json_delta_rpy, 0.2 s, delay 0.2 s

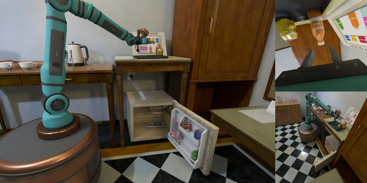R 911 37 1019, 99 -12 -9, 12 99 0, 48. Base. Camera 18 -961 967, 56 77 -31, 81 -59 0

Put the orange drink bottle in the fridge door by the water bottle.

{"arm": {"position": {"x": 19.8, "y": -3.0, "z": -1.9}}}
